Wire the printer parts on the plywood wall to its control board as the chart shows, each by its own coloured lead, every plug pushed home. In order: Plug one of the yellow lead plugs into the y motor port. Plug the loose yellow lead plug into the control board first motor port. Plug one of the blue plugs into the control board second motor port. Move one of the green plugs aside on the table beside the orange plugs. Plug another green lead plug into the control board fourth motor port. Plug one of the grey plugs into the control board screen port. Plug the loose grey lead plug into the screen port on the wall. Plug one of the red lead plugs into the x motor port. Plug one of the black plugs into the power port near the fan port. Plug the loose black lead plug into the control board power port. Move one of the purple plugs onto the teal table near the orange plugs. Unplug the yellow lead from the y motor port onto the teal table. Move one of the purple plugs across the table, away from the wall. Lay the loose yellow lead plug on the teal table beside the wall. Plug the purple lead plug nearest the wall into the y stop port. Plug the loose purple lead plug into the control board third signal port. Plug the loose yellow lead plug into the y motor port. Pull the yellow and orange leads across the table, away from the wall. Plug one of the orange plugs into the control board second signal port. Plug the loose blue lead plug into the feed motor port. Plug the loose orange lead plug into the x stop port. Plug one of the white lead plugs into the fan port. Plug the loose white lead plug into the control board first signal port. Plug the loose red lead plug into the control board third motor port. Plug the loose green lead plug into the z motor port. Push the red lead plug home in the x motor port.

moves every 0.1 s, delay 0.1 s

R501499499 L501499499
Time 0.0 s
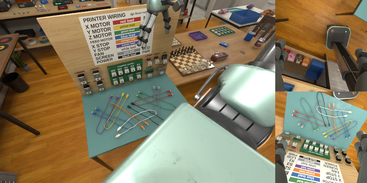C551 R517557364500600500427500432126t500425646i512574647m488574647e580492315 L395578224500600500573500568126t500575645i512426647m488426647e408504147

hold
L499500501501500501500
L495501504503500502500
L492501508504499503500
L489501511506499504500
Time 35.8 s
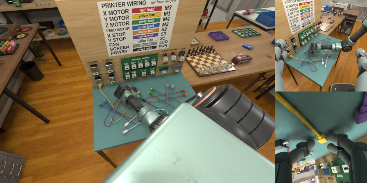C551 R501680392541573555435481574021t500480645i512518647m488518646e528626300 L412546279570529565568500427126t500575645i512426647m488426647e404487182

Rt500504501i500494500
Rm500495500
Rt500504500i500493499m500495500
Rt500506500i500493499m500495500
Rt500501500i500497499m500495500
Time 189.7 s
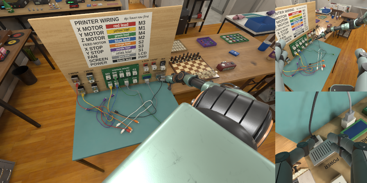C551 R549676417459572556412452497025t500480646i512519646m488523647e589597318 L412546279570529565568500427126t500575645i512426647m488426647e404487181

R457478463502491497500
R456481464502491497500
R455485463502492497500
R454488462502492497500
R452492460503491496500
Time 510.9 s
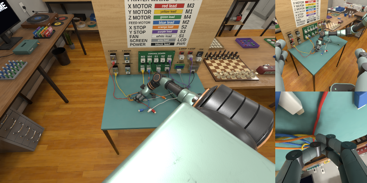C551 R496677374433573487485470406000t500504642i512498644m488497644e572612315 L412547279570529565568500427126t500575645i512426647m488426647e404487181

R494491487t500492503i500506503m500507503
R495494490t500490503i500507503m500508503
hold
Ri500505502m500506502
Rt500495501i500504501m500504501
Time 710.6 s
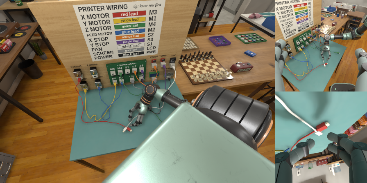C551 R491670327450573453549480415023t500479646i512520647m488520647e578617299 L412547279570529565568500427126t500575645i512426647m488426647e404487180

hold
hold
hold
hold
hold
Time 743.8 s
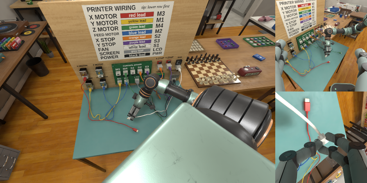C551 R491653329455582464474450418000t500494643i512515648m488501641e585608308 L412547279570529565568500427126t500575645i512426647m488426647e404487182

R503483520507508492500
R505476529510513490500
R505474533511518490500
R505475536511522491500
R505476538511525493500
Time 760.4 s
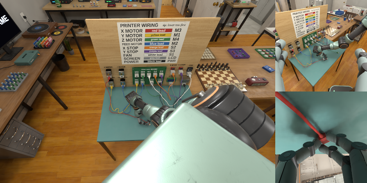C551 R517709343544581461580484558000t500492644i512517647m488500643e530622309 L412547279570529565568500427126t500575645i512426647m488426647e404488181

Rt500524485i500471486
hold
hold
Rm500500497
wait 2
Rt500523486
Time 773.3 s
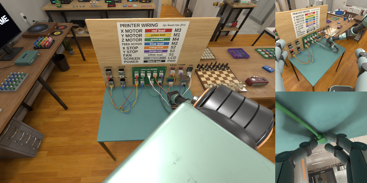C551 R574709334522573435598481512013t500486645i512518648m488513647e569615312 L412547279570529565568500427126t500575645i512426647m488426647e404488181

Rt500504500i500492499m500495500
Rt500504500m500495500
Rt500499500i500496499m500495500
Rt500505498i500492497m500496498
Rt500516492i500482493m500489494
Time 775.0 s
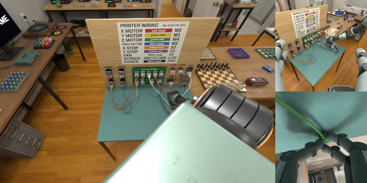C551 R574709334522573435598481512000t500496642i512520648m488506644e570616312 L412547279570529565568500427126t500575645i512426647m488426647e404488181

R501501499
Rm500522506
hold
hold
R490497497499492499500
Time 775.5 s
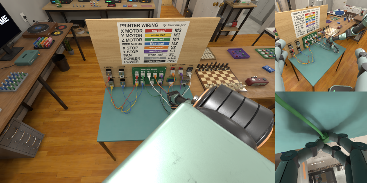C551 R574709334522573435598481512000t500497642i512520648m488508644e569615312 L412547279570529565568500427126t500575645i512426647m488426647e404488181

R477493494499482499500
R465491492500476499500m500522503
R459491490503475499500m500519500
R454492490506475501500m500517499
R455494490508476503500m500515498
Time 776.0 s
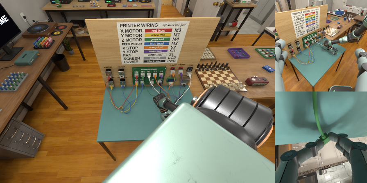C551 R559706331544573448587479544015t500497642i512520649m488540650e566621303 L412547279570529565568500427126t500575645i512426647m488426647e404488181

R455495492509477505500m500515497
R456495493509478506500m500512497
R456494496507479507500
R459492498505480507500
R466491501503483506500
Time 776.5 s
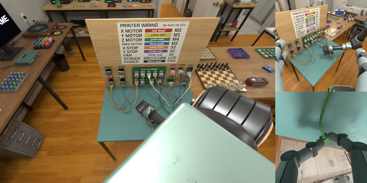C551 R536703329550584479566479572024t500498642i512520649m488557647e556628285 L412547279570529565568500427126t500575645i512426647m488426647e404488181

R474492502502487505500
R486495502501492503500
R496498501
hold
hold
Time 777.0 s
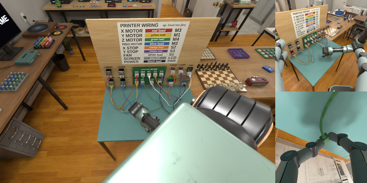C551 R526700330548587489554480582024t500498642i512520649m488558646e550630279 L412547279570529565568500427126t500575645i512426647m488426647e404488181

R489494505499492502500
R476487511498483504500
R464479518498474505500
R461475523498469505500
R459471528499465507500
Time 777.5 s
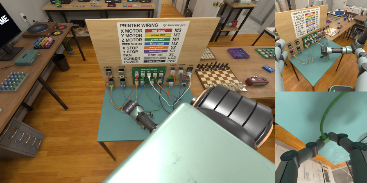C551 R515694337545589500530485594024t500498642i512520649m488558646e544630279 L412547279570529565568500427126t500575645i512426647m488426647e404488181

R463471530500464507500
R466470533503462507500
R468471536506461507500
R470473537509462505500
R471474539512464503500
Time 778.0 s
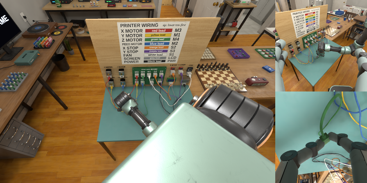C551 R495680355524593529467480592024t500498641i512520649m488558646e536630279 L412547279570529565568500427126t500575645i512426647m488426647e404488181

R473477541514467502500
R475479544516468501500
R477483547516471501500
R479486550515473501500
R483492552513477501500
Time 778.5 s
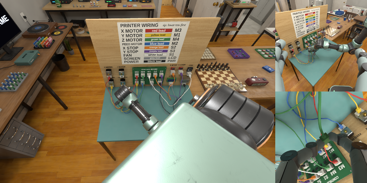C551 R481669379497581558424460551024t500498641i512520649m488558646e537630286 L412547279570529565568500427126t500575645i512426647m488426647e404488181

R485497553511480502500
R488503554509484504500
R492508553506487505500
R497509545504491506500
R501507532502495506500
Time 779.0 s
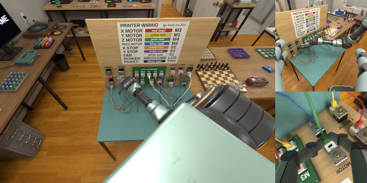C551 R473669407473570566415450518024t500498641i512521649m488558646e538625304 L412547279570529565568500427126t500575645i512426647m488426647e404488181

R503504516500498505500
R503501505
hold
hold
hold
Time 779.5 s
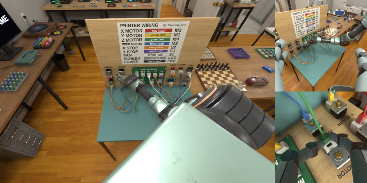C551 R473671414468568566417446515024t500498641i512521649m488558646e539622311 L412547278570529565568500427126t500575645i512426647m488426647e404488181

hold
hold
hold
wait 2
Rm500508500
Rm500506501
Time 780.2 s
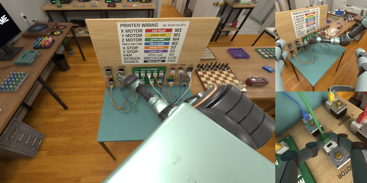C551 R473671414468568566417446516024t500498641i512521649m488558646e539622311 L412547278570529565568500427126t500575645i512426647m488426647e404488181

Rm500506501
Rm500506500
Rm500507499
hold
Rm500503500
hold
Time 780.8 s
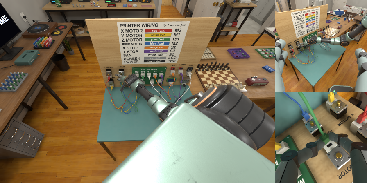C551 R473671414468568566417446516030t500498641i512521649m488570646e539622311 L412547278570529565568500427126t500575645i512426647m488426647e404488181

hold
R499498503
R499496508500499501500
R499496510
R500498510500499501500
R499498508
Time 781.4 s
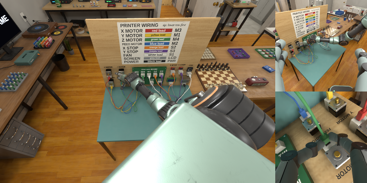C551 R472670417467568565418445515031t500498641i512521649m488571647e538621313 L412547278570529565568500427126t500575645i512426647m488426647e404488181

R500499506
R501499504
R501499504
R501499506
R501500507
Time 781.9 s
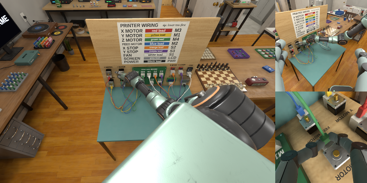C551 R472670420466568565418445514031t500498641i512521649m488571647e536619317 L412547279570529565568500427126t500575645i512426647m488426647e404488181

R500500509
R500500511
R500499512
R500499512
R500500509
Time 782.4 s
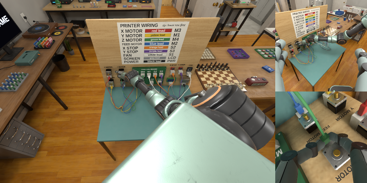C551 R472670423466568565418445514030t500499641i512521649m488571647e535618319 L412547279570529565568500427126t500575645i512426647m488426647e404488183

R500499508
R500499505
R501499502
R501499501
hold
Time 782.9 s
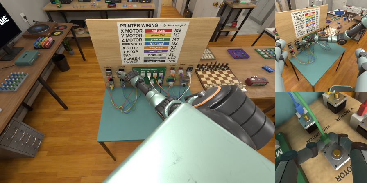C551 R472670422466568565418445514030t500498641i512521649m488571647e535618318 L412547279570529565568500427126t500575645i512426647m488426647e404488182

hold
hold
Rt500499500i500487496
Rt500482503i500507500
Rt500483502i500510500
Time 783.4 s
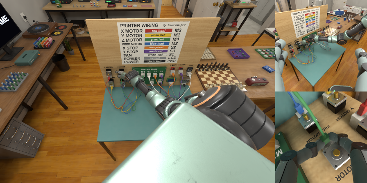C551 R472670422466568565418445514032t500496641i512521649m488571647e535618318 L412547279570529565568500427126t500575645i512426647m488426647e404488182

Rt500484501i500513500
Rt500493501i500507500
Rt500500502i500499499
Ri500495498
hold
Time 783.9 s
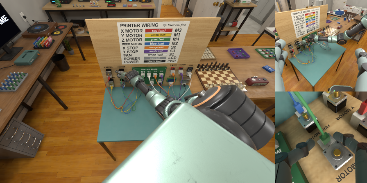C551 R472670422466567565418445514053t500480644i512530648m488571647e535618317 L412547278570529565568500427126t500575645i512426647m488426647e404488180

Rt500502501
hold
hold
hold
hold
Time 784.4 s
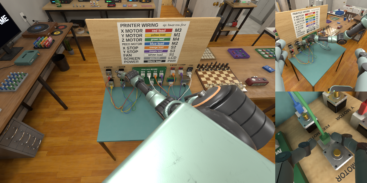C551 R472670422466568565418445514049t500483645i512527647m488571647e535618317 L412547278570529565568500427126t500575645i512426647m488426647e404488181

hold
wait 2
R500498499
hold
hold
R501499499
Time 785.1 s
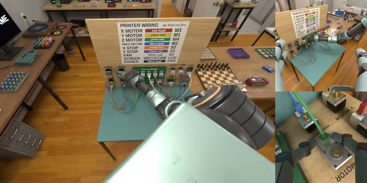C551 R472670422466568565418445514049t500483645i512527647m488571647e535618317 L412547278570529565568500427126t500575645i512426647m488426647e404488181

R501496494t500495500i500494500m500492500
R502490486m500489500
R494484478500501498500t500496500m500489500
R480480473500504495500m500490500
R464480476499508493500m500490500
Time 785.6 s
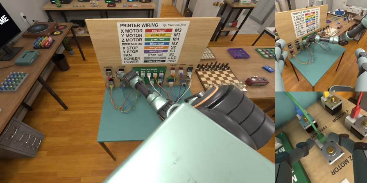C551 R470665415468568566417446515045t500478646i512521647m488560647e537620314 L412547278570529565568500427126t500575645i512426647m488426647e404488180

R450484484499510492500m500489500
R446490492499511491500m500490500
R453497498498510491500m500489500
R470503502499508493500m500489500
R488508506499504496500m500489500
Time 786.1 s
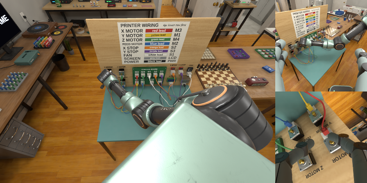C551 R448661410490573567414460531037t500478646i512521647m488544647e510615311 L412547279570529565568500427126t500575645i512426647m488426647e405488181

R499508506m500488500
R503503504500500500500m500488500
Rm500487500
hold
Rt500505499i500496499m500499499
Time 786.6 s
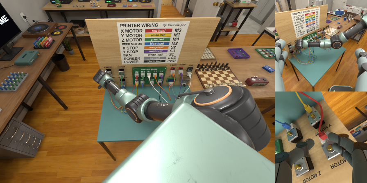C551 R445664412493574567414462533029t500478646i512521647m488527647e503609315 L412546278570529565568500427126t500575645i512426647m488426647e404488180

Rt500501500i500499500m500496500
Rt500499500m500496500
R502499500i500502500m500495500
hold
Ri500501500
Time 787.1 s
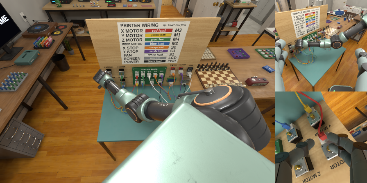C551 R445664412493574567414462533025t500478645i512520647m488522647e503609315 L412547278570529565568500427126t500575645i512426647m488426647e405488181

hold
hold
R500504503
R500510506
R500512506501500500500
R501511505
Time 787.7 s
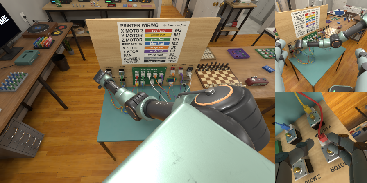C551 R445666414493574567414462533026t500478645i512521647m488521647e502606317 L412547278570529565568500427126t500575645i512426647m488426647e404488181

R501505502500500500500
hold
hold
hold
hold
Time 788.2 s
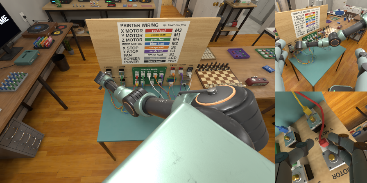C551 R445669415494573568414462533026t500478645i512521647m488521647e500604319 L412547278570529565568500427126t500575645i512426647m488426647e405488180

hold
hold
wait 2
Rt500511500i500489500m500516500
hold
Rm500516500
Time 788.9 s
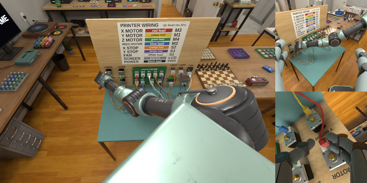C551 R445669415494573568414462533022t500483646i512517647m488527647e500604319 L412547278570529565568500427126t500575645i512426647m488426647e405488180

R502499499m500510500
hold
hold
R502498499
hold
hold
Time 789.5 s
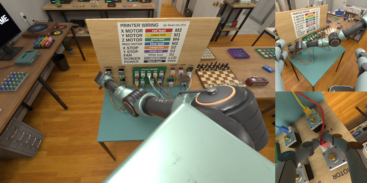C551 R445669415494573568414462533019t500489645i512510647m488540647e501604319 L412547278570529565568500427126t500575645i512426647m488426647e405488180

R502499501
R502499502
R502498503
R502498503
R503497504i500502501
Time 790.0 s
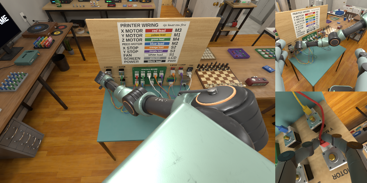C551 R445670416494573568414462533018t500489645i512509646m488540647e500603320 L412547278570529565568500427126t500575645i512426647m488426647e405488181

R503497505i500504502
R503497507t500501500i500506502
R504497508i500508503
R504497508t500502500i500510504
R504496507i500513505
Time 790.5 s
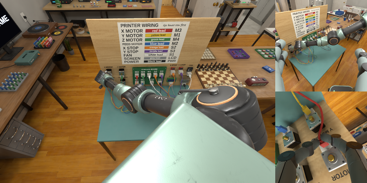C551 R445670418494574567414462533018t500489646i512507645m488540647e499600322 L412547279570529565568500427126t500575645i512426647m488426647e405488181

R504496503t500503499i500514505
R504496500
R503497500t500499500i500502501
hold
hold
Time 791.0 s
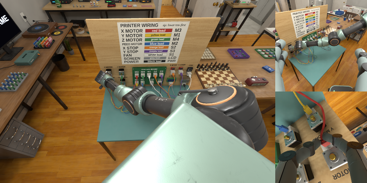C551 R445669416494574567414462533017t500491645i512510647m488540647e500603321 L412547279570529565568500427126t500575645i512426647m488426647e404488181

Ri500501500
Rt500489500i500511500
Rt500489500i500509498
Ri500509498m500501499
Ri500511499
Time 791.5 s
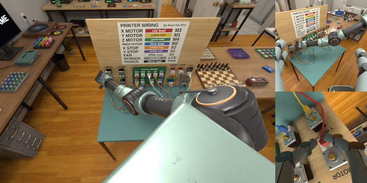C551 R445669417494573568414462533027t500482646i512512644m488541647e500603320 L412547278570529565568500427126t500575645i512426647m488426647e405488181

Ri500508502
Ri500504502m500500499
Ri500500503
Ri500498501m500499500
Rm500499501
Rm500498502
